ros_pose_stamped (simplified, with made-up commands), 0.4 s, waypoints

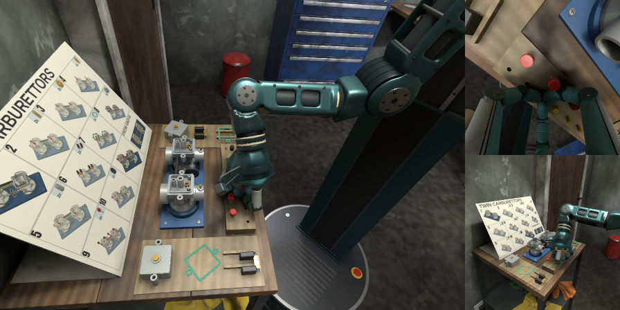R 369 -164 22, 0 0 -100, -41 -91 0, 7, tips 0 -13 136, 10 6 137, -10 6 137. Base. Camera 657 40 520, -52 -46 -72, -72 69 8
pose: {position: {x: 0.3689, y: -0.1637, z: 0.0223}, orientation: {x: 0.978, y: -0.211, z: -0.002, w: 0.000}}
gripper: {position: 0.0072}
thumb: {thumb_x: 0.0000, thumb_y: -0.0126, thumb_z: 0.1364}
index: {index_x: 0.0103, index_y: 0.0059, index_z: 0.1367}
middle: {middle_x: -0.0097, middle_y: 0.0056, middle_z: 0.1368}
base: {forward: 0.0000, left: 0.0000, turn_left: 0.000}

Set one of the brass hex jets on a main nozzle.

pose: {position: {x: 0.3695, y: -0.1640, z: 0.0277}, orientation: {x: 0.978, y: -0.211, z: -0.002, w: 0.000}}
gripper: {position: 0.0000}
thumb: {thumb_x: 0.0000, thumb_y: -0.0090, thumb_z: 0.1342}
index: {index_x: 0.0066, index_y: 0.0038, index_z: 0.1338}
middle: {middle_x: -0.0056, middle_y: 0.0036, middle_z: 0.1339}
